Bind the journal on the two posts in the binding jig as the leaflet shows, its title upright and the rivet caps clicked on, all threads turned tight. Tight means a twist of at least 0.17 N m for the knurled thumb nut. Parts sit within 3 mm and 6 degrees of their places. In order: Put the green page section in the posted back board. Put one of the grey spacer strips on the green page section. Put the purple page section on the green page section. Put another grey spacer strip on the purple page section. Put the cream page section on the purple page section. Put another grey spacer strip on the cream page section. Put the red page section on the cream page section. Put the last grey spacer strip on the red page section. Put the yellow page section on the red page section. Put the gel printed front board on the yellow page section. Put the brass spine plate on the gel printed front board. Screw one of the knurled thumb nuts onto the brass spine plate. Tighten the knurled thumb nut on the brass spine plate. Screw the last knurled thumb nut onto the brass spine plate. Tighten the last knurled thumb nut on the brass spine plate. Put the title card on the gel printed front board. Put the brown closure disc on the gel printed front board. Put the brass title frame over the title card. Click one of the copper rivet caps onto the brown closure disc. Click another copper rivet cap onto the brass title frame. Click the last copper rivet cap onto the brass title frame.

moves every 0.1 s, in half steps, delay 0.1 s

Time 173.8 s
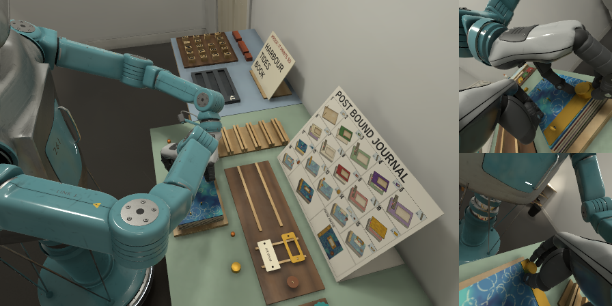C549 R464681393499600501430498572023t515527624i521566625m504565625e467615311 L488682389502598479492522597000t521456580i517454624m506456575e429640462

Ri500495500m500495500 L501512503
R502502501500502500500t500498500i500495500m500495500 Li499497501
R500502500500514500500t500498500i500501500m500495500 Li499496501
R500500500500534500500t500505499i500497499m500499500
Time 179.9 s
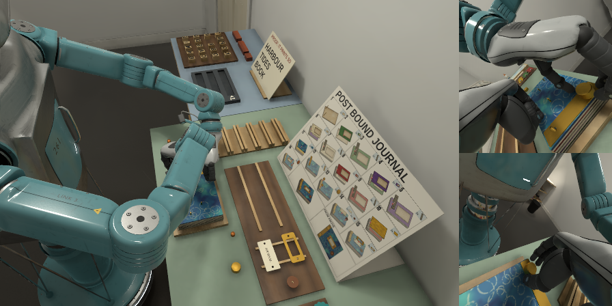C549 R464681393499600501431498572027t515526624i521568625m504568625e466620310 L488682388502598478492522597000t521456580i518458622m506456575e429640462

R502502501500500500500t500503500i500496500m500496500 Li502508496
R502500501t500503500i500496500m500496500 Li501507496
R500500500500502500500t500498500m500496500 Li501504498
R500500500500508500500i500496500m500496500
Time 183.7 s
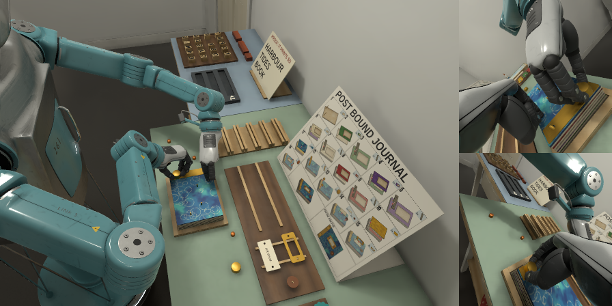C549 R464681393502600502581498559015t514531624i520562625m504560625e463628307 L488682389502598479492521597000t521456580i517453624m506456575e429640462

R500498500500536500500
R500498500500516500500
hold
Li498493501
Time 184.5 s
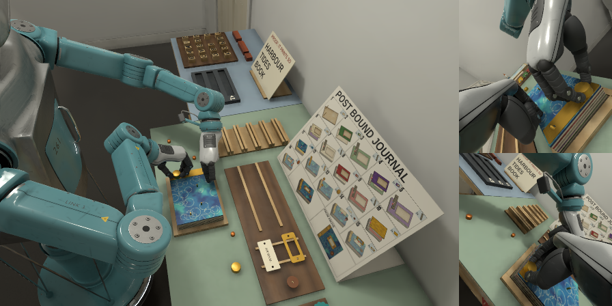C549 R464681393502600501594498535015t514531624i520562625m504560625e464631315 L488682389502598479492522597000t521456580i517450625m506456575e429640462

R500498500500548500500
R500498500500548500500e504506553
R500498500498548499500e509486555 Li498494501
R500498500498536499500e509484542
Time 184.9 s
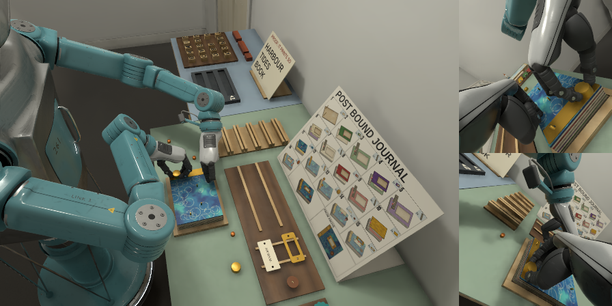C549 R464681393502600500600498498015t514531624i520562625m504560625e464633325 L488682389502598479492522597000t521456580i517450625m506456575e429640462

hold
hold
R501498498500502500500 Li498494501
hold
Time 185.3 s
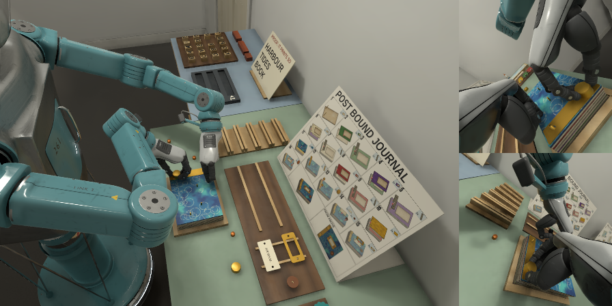C549 R464681393503600499600497491015t514531624i521562625m504560625e465632328 L488682389502598479492522597000t521456580i517451625m506456575e429640462

Rt510522492i500484494m500495498 Li498495501
Rt505510497i500493498m500498499
Rt499500500i499500500m500501500e503488504
R502498501t499499500i499501500
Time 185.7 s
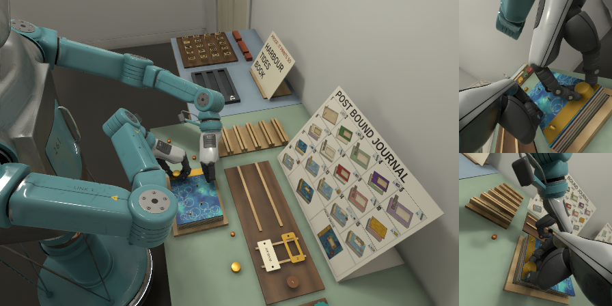C549 R464681392503600500600497491018t513529624i521564626m504561625e465631328 L488682389502598479492522597000t521456580i517451625m506456575e429640462

Rt500498500i499502500m500502500
Rt501499500i500502500m500503500
Rt501497500i500504500m500504500
Rt502495500i500505500m500507500
hold
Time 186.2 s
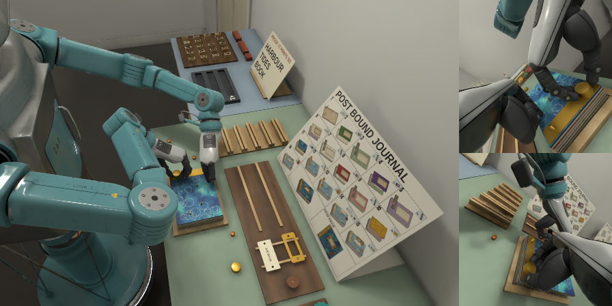C549 R464681393503600500599497490024t513527624i521567626m504564625e465631328 L488682389502598478492522597000t521456580i517451625m506456575e429640462

Rt501498500 Li498496501
hold
Rm500501500 Li499496501
Li499497501
Li499498501
hold
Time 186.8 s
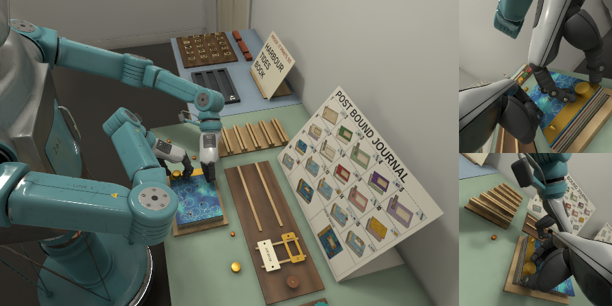C549 R464681393503600499599497490031t515524624i521570626m504570625e465631328 L488682389502598478492522597000t521456580i517450625m506456575e429640462

Li499499500
Li499499500
hold
R500502500 Li499500500
hold
Li500501500
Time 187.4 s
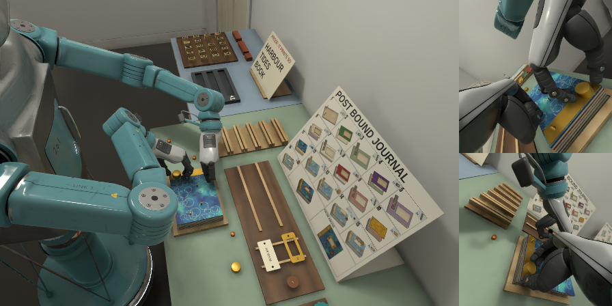C549 R464681392503600499599497490031t515524624i521570626m504570625e465631328 L488682389502598478492522597000t521456580i517450625m506456575e429640462

hold
hold
R504498502498458519500e510460456 Li500501500
R506496501496418536500
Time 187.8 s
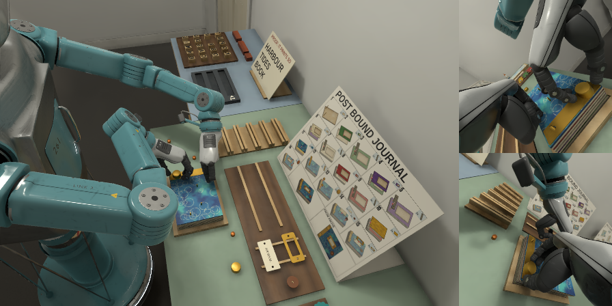C549 R464681393498600498600502501031t515524624i521570625m504570625e466628325 L488682389502598478492522597000t521456580i517450625m506456575e429640462

R506496501497400530500 Li500502499
R501498503498396513500i501500500e496464425
R499500502501396503500 Li500502499
R499500502502396501500
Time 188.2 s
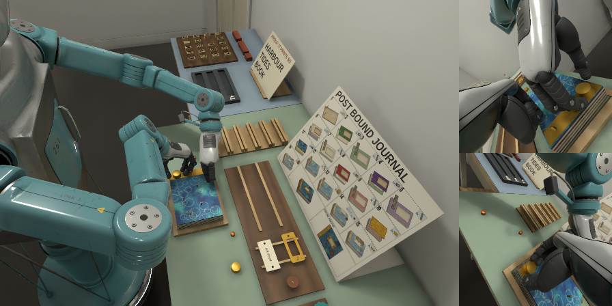C549 R464680393490599489573515567031t515524624i521570625m504570625e466619309 L488682389502598478492522597000t521456580i517451625m506456575e429640462

R500500500502396501500 Li500504499
R499500502502398501500e499468484
R499500502502400501500 Li500504499
R502498501502402501500 Li500502499
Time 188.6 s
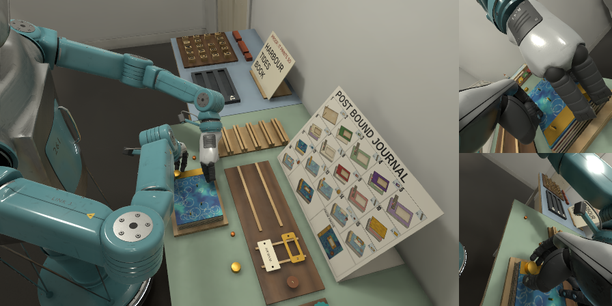C549 R464680393499599485508515599031t515524624i522570625m504570625e465614305 L488682389502598478492522597000t521456580i517452625m506456575e429640462

R500498500502400501500
R499500502502400501500
R500504500514414509500 Li500501499
R504506497526432519500t500502500i500497500m500498500 Li499500500
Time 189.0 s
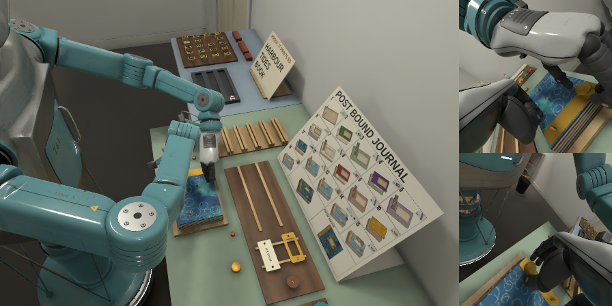C549 R464680393505599491444510582031t515524624i522570625m504570625e466617310 L488682389502598478492522597000t521456580i517451625m506456575e429640462

R503506495521462517500t500504500i500495500m500496500 Li499500500
R501504498510486507500t500504500i500495500 Li500504499
Rt500504500i500494500m500496500 Li500501499
R503500499500502500500t500504500i500494500m500496500 Li500503499
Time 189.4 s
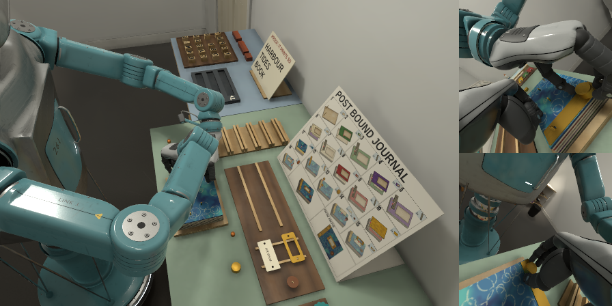C549 R464681393498600502430497572023t515527624i522564626m504566625e465622310 L488682389502598478492522597000t521456580i517451625m506456575e429640462

Rt500499500i500494500m500496500 Li501505498
R502500501498504499500i500499499m500496500 Li500501500
R502500501500518500500m500496500 Li500503499
R501500498500532500500i499500499m500496500 Li500503498
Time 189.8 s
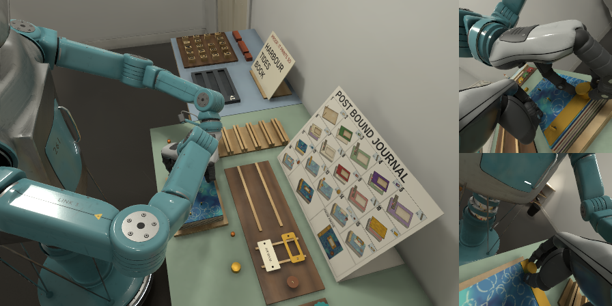C549 R464681393498600501435498576021t515526624i522563625m504561625e465622309 L488682389502598478492522597000t521456580i517451625m506456575e429640462

R501500498500542500500m500498500e492488465 Li501505498
R503500499500546500500t501509499i499494499m500498499 Li501505498
R503502499500548500500t502519495i499487496m501494497 Li501506498
R501502498500548500500t503526491i499482494m501491496 Li501508497
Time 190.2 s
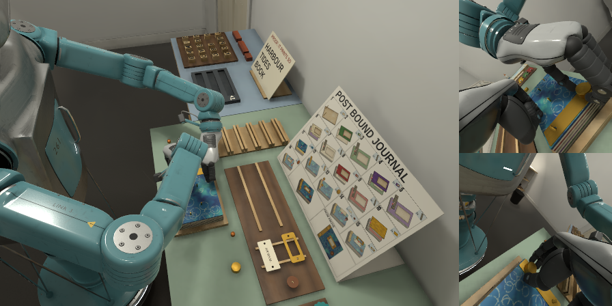C549 R464681393499600502466498594016t514530624i521562625m504561625e464619302 L488682388502598478492522597000t521456580i517452624m506456575e429640462

R503500499501548498500 Li501509496
R503500499501550498500t504522492e494480480
R503500499500550500500m500491496 Li502508496
R504500500500548500500t507522492 Li501507497
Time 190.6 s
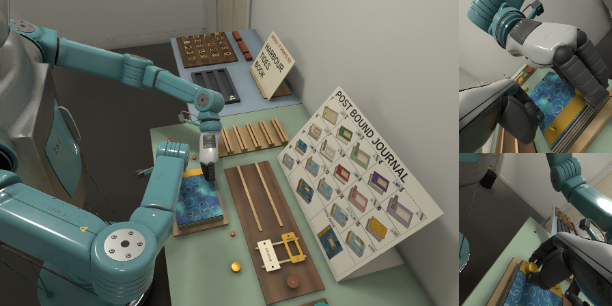C549 R463681393500600502496498600015t511531623i522562625m504561625e462616298 L488682388502598478492522597000t521456580i518457622m506456575e429640462

R503500499500548500500t509522492
R503498499500548500500 Li501505498
R503498499500532500500
R500498500500514500500t511521492i498484493
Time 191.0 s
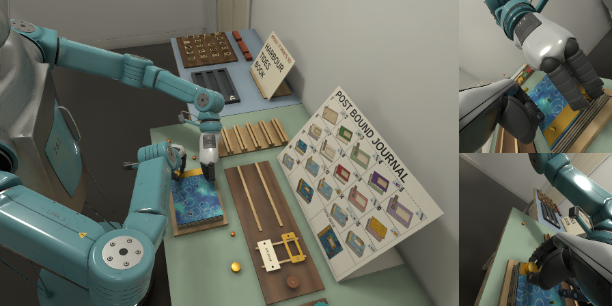C549 R464681393500600503525497597014t510532623i522562625m503559625e461620297 L488682388502598478492522597000t521456580i519460621m506456575e429640462

R500498500 Li499501499
hold
R500498500498502499500t512521492i499482493m501494497 Li499500500
R498498499498518499500 Li499499501
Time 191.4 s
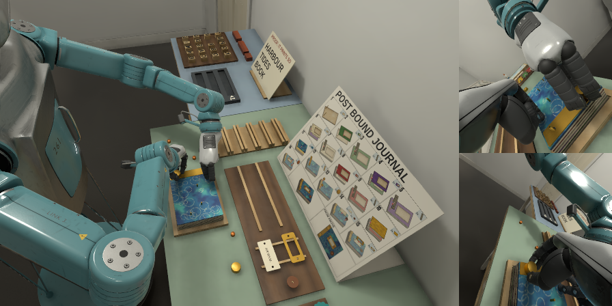C549 R464681393500600502527498596014t510532623i521562625m503559624e461620297 L488682388502598479492521597000t521456580i519461621m506456575e429640462

R498498499500536500500
R500498500500548500500t513521492
R500498500500550500500 Li500500499
R500498500501550498500t515521492
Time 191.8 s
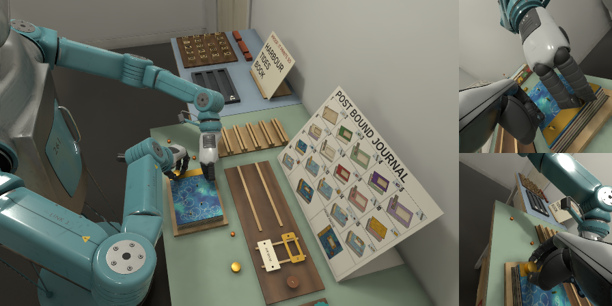C549 R464681393501600502553498585013t509532623i522562625m504559624e461625298 L488682389502598479492521597000t521457580i519460621m506456575e429640462

R500498500501548498500e506520529 Li499500500
R500498500500534500500t516521492 Li499498501
hold
hold
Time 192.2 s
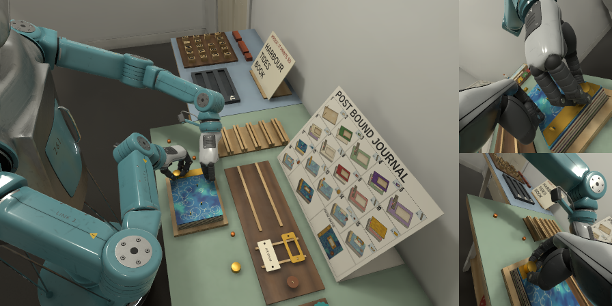C549 R464681393502600502571497570013t510532623i522562625m504559624e461628302 L488682389502598479492521597000t521456580i519461621m506456575e429640462

R497498501498520499500t516522492m500495498 Li499497501
R497498501498540499500
R499498502500550500500t517522491 Li499496502
R500498500500550500500
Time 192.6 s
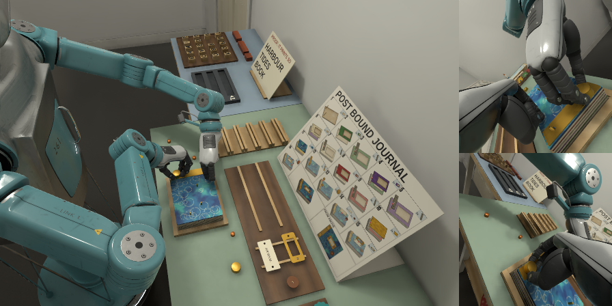C549 R464681393502600502585497553013t511532623i522562625m504558624e462632307 L488682389502598479492521597000t521456580i519460621m506456575e429640462

R500498500500550500500
R499498502498548499500m500497499e504518551
R497498505500530500500i498480492m500499500
R497498507500512500500t515521492m501498499 Li498495502
